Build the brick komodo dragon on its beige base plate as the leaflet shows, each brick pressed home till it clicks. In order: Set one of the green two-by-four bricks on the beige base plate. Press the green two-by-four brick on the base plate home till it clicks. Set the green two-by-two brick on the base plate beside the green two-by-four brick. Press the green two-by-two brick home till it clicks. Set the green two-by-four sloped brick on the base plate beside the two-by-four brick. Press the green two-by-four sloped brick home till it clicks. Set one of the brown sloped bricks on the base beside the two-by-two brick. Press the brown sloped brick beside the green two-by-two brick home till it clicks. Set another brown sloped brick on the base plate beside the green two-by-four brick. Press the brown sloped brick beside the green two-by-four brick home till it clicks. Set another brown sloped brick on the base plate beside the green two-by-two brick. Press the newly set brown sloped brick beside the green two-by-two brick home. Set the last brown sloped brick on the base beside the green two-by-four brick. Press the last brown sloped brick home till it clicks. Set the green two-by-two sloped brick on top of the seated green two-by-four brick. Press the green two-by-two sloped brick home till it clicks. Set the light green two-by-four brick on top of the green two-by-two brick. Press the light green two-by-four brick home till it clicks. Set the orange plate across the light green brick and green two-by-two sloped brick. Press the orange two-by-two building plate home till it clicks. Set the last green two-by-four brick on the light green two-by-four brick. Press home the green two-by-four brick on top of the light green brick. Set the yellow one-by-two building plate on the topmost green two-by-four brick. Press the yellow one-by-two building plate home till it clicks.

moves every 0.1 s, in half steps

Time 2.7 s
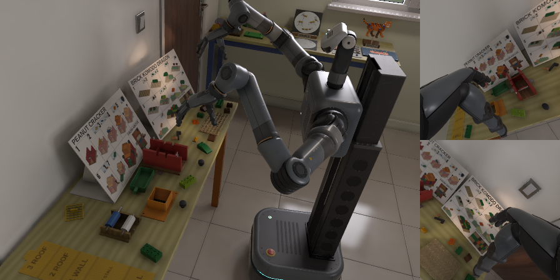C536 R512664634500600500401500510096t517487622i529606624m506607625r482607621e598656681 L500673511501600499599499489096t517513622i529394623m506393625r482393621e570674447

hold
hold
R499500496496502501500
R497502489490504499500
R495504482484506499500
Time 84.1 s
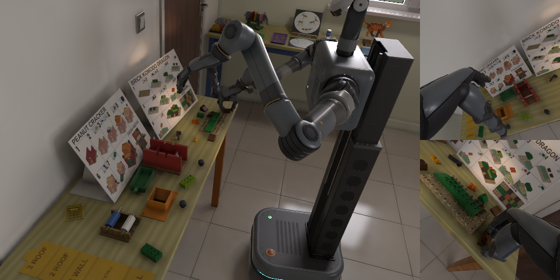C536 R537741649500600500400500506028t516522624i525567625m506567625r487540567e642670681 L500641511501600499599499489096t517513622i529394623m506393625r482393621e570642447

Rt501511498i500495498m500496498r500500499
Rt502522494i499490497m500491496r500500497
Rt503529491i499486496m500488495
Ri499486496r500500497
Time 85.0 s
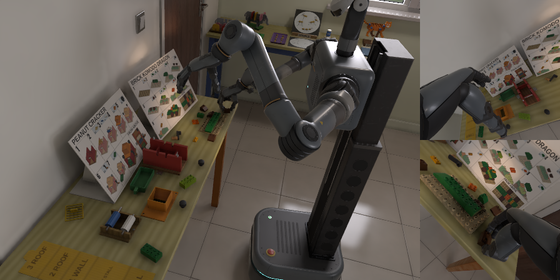C536 R537741649500600500400500506024t516525623i525567625m506565624r487540560e642670681 L500641511501600499599499489096t517513622i529394623m506393625r482393621e570642447

R500486500
R498468499500496500500e496470513
R495456494500484500500t504527491r500501499e489448522
R493454489500470500500e479436523
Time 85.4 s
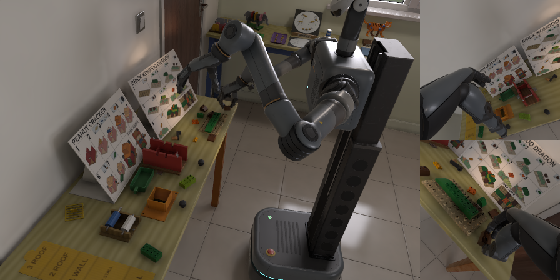C536 R536735649500600500400500501024t516526623i525567625m506566624r487542557e641664683 L500641511501600499599499489096t517513622i529394623m506393625r482393621e570642447

R484458483499464502500e471436521
R478462477499464502500
R475470472500464500500
R472478469500464500500
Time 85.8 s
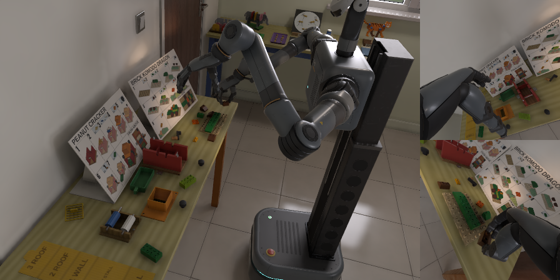C536 R532727644499600500404499474024t516526623i525567625m506566624r487542557e634652687 L500640511501600499599499489096t517513622i529394623m506393625r482393621e570642447

R470484468499464502500
R469488466499466502500
R469492464502466501500
R469496464502464501500
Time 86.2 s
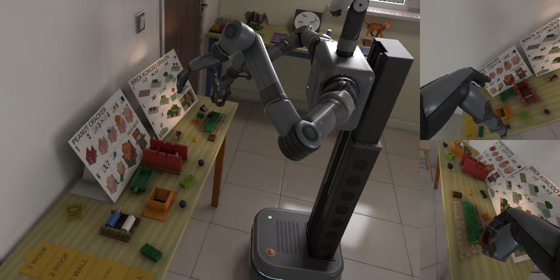C536 R525725637498600500414499449024t516526623i525567625m506566624r487542557e624653687 L500640511501600499599499489096t517513622i529394623m506393625r482393621e570642447

R469498466499464502500
R469500464499464502500
R469500464499464502500
R467502463499464502500
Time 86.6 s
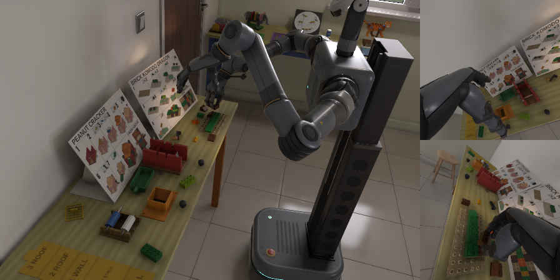C536 R518724629497600499431498427024t516526623i525567625m506566624r487542557e614658685 L500640511501600499599499489096t517513622i529394623m506393625r482393621e570642447

R469506464500464500500
R469510464502464501500t505527491r500501499
R472518469501464502500
R476524474499466502500
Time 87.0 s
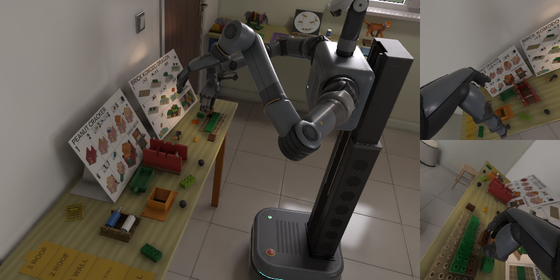C536 R512727621496600499454497411024t517525623i525567625m506565624r486543556e602664679 L500641511501600499599499489096t517513622i529394623m506393625r482393621e570642447

R486528483499474502500
R494526492499484502500
R501516498
hold
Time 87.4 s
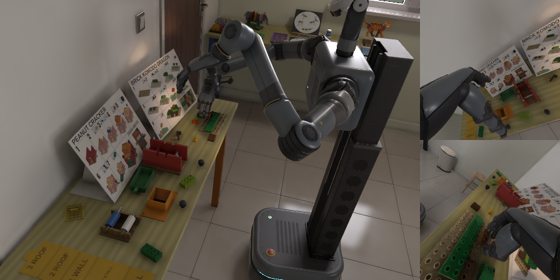C536 R510732619496600498466497406024t517525623i525567625m506565624r486543556e598668676 L500641511501600499599499489096t517513622i529394623m506393625r482393621e570642447

hold
hold
R498510501499500498500
R498522501497498495500
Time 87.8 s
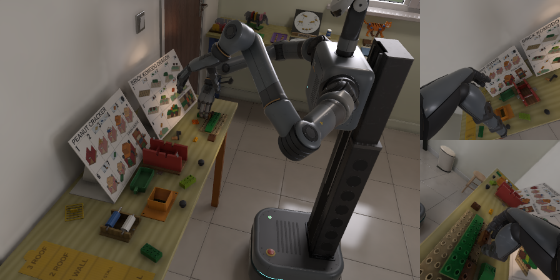C536 R510733619496600498466496406024t517525623i525567625m506565624r486543556e598668676 L500640511501600499599499489096t517513622i529394623m506393625r482393621e570642447

R500524500
R500522500
R502518501
R502514501
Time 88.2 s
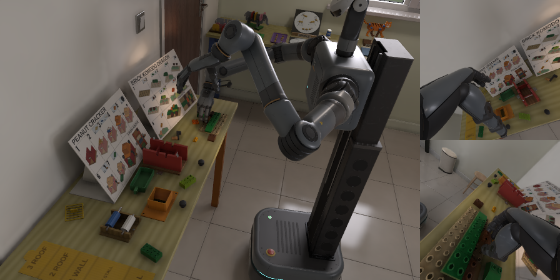C536 R510738619498600497467496406024t517525623i525567625m506565624r486543556e597671674 L500641511501600499599499489096t517513622i529394623m506393625r482393621e570642447

R500508500
hold
Rm500488496
hold
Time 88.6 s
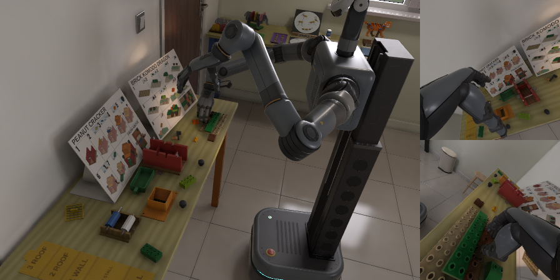C536 R510738619497600497467496406024t517525623i525567625m506565624r486543556e597671674 L501640511501600499599499489096t517513622i529394623m506393625r482393621e570642447

hold
R500502500
R500500500
R502500501501502498500
R504500499499506498500
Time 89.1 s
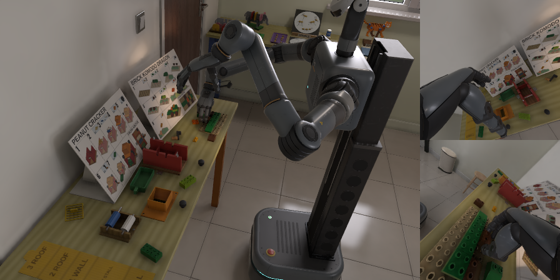C536 R510738619498600497466496406024t517525623i525567625m506565624r486543556e597671674 L500641511501600499599499489096t517513622i529394623m506393625r482393621e570642447

R504502499
hold
R501504498500498500500
R499504498500496500500
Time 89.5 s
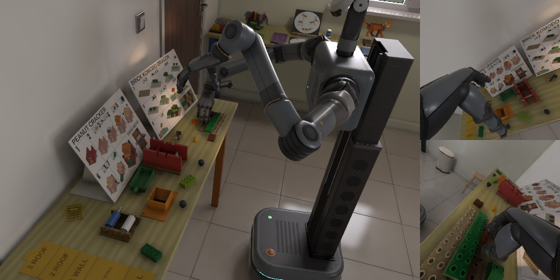C536 R510738619498600496465496407024t517525623i525567625m506565624r486543556e597671674 L500640511501600499599499489096t517513622i529394623m506393625r482393621e570642447

R501504498500500500500
R502502499500506500500
R504502501500502500500
R505502504500496500500
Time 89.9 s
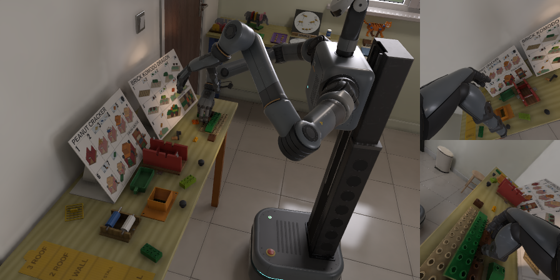C536 R510738618498600496464496407024t517526623i525567625m506565625r486543556e598671674 L500641511501600499599499489096t517513622i529394623m506393625r482393621e570642447

R501502504500498500500
R497502503500504500500
R496502501
R496502499502500501500
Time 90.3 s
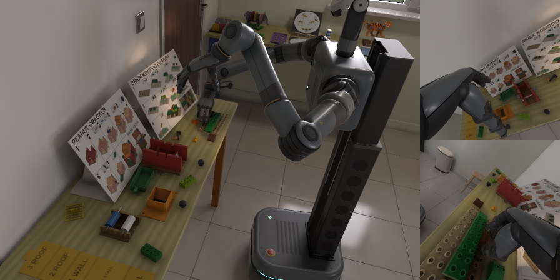C536 R510738619498600496464495407024t517525623i525567625m506565625r486543556e598671674 L501640511501600499599499489096t517513622i529394623m506393625r482393621e570642447

R499502498
R501502498500498500500
R500506500
R500510500
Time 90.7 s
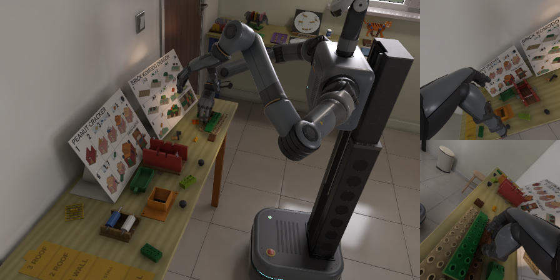C536 R510739619498600496465496407024t517525623i525567625m506565625r486543556e598671674 L500640511501600499599499489096t517513622i529394623m506393625r482393621e570642447

R500516500
R502520501
R502520501
R500518500
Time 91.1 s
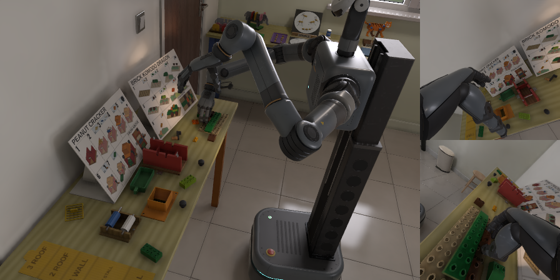C536 R510739619497600496465496407024t517525623i525567625m506565624r486543556e598672674 L501640510500600499599499489096t517513622i529394623m506393625r482393621e570642447

R500512500
R502506501
hold
R500506500
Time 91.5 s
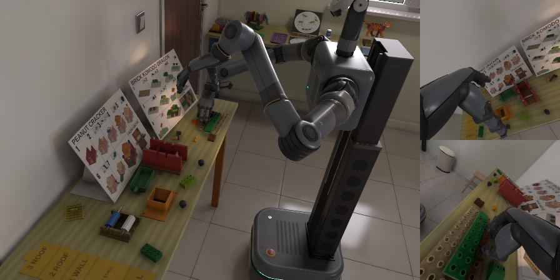C536 R510739619498600496465496407024t517525623i525567625m506565625r486543556e598671674 L500641511501600499599499489096t517513622i529394623m506393625r482393621e570642447

hold
hold
R500502500e498492501
R500500500t502521494i499488497m500491496
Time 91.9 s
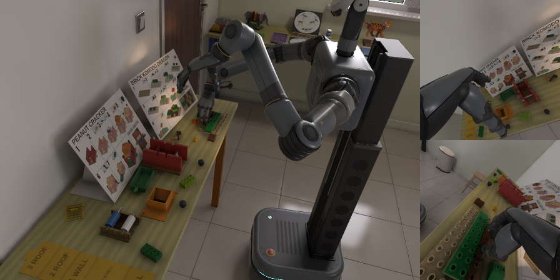C536 R510739619498600496465496407024t517525623i525567625m506565625r486543556e597671674 L500640511501600499599499489096t517513622i529394623m506393625r482393621e570642447

Rt501507499i500496499m500497499
Rt500499500i500501500m500501500
Rt500499500i500501500
Rt500498500i500501500m500502500
Rt500498500i500502500m500503500
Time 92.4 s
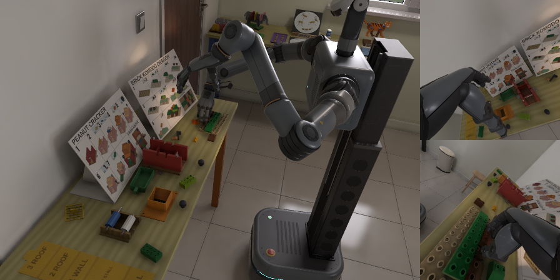C536 R510739619498600496465496407029t517523623i526570625m506566624r486543556e597670674 L500640511501600499599499489096t517513622i529394623m506393625r482393621e570641447

Rt500495500i501506500m500508500r500499502
Ri500505499m500509500r500499505
Rt500496500m500505500r500499505
Rt501500500r500499505
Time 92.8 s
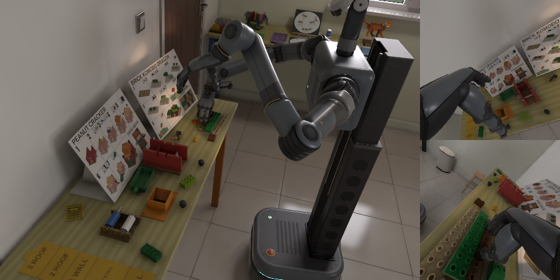C536 R510739619498600496465496407040t517518623i526575624m506575624r487542561e597670674 L500640511501600499599499489096t517513622i529394623m506393625r482393621e570641447

R500496500t500501500i500499500r500499505
R500484500i500499500r500499504
R500470500t500503500i500498500m500497500r500499503
R501468498501498498500t500508500i499493500m500492500
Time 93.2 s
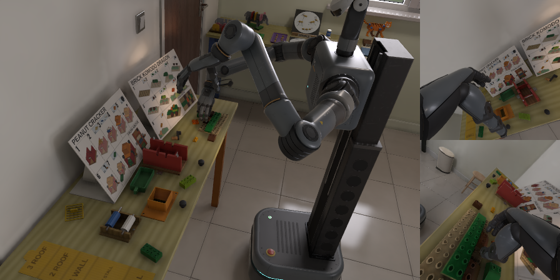C536 R510735619498600496465496406036t517521623i526573624m506573625r487540566e598669675 L500640511501600499599499489096t517513622i529394623m506393625r482393621e570641447

R501474498503496497500t500511500i499489500m500488500
R500484500505496497500t500503500i500499500m500499500
R500492500505496497500t501511497i500495499m500495498r500500498
Rt500502500i500496500m500497500r500500501
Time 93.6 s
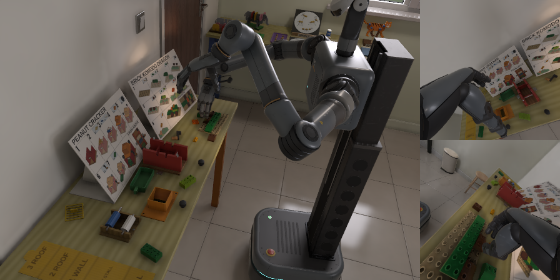C536 R510732619500600500468500405017t517532622i525565624m506565624r487540565e596667675 L500641511501600499599499489096t517513622i529394623m506393625r482393621e570641447

R500500500501498498500t500501501i500496501r500500501
R500500500t500496501i500501500m500501500
Rt501508498i500496498m500496498r500500498
Rt500502500i500496500m500498500r500501500
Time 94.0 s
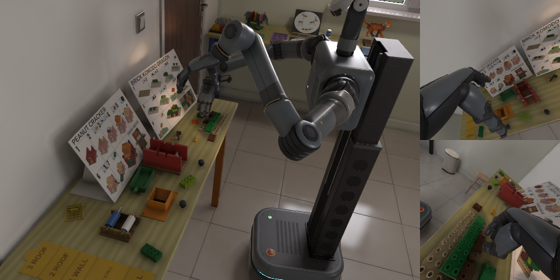C536 R510732619501600500468500405011t518534622i525561624m506561623r487540566e595667675 L500641511501600499599499489096t517513622i529394623m506393625r482393621e570641447

Rt499502501i500497501m500497501r500500501
Rt499501501i500498501m500497501r500500501
Rt500503500i500495500m500496500
Rt500505500i499494500m500495500
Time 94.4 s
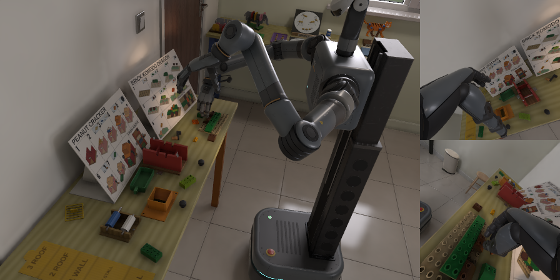C536 R510732619501600500468500405005t517535623i524557625m506557624r487540567e595667675 L500641511501600499599499489096t517513622i529394623m506393625r482393621e570641447

Rt500504500i499494500m500495500
Rt500504500i500495499m500495500
R500502500t500505500m500496500
R500508500t501505499i500496499m500498499
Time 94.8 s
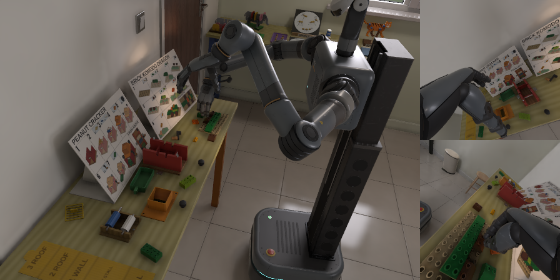C536 R510732619501600500468500405000t517540624i524552625m506552625r487540567e595667675 L500641511501600499599499489096t517513622i529394623m506393625r482393621e570641447

R502516501t502514494i499492497m500494496r500500497
R502524501t502517493i499490496m500493496
R501528498t501507497i500495498m500497499r500500497
R500532500t501501500i500498500m500501501r500500497
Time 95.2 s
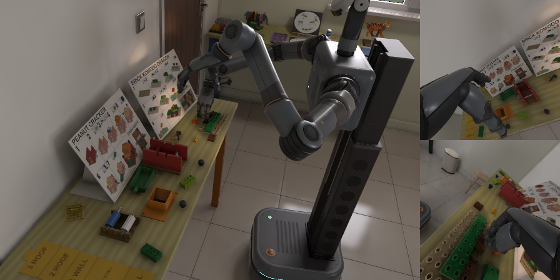C536 R510735618500600499468499405000t516540623i524549623m506549623r487540563e595669674 L501640510500600499599499489096t517513622i529394623m506393625r482393621e570641447

R501538504i500501500r500500497
R503538505t501504499r500500497
R502536507t501505498r500501499
R502520509
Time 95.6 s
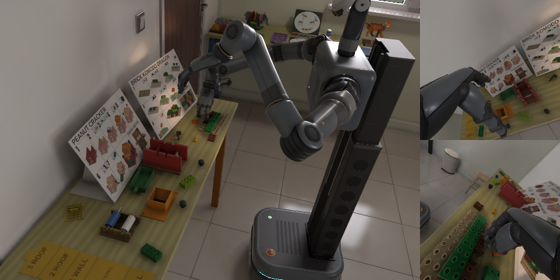C536 R510735617500600499468499405000t515538623i523547622m506550624r487541560e595669673 L501640510500600499599500489096t517513622i529394623m506393625r482393621e570641447

R503502509
R503494509t501504499i500504502
R502490507t501503499
R503492509m500499500
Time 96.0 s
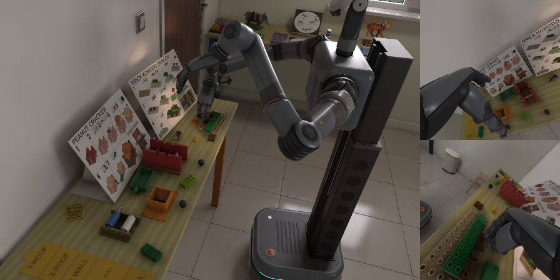C536 R510734619501600499468500405000t515540623i524552624m506551624r487541561e596668675 L500641511501600499599499489096t517513622i529394623m506393625r482393621e570642447

R505500512i500499500
R503516509
R501526504t501503500
R502528501
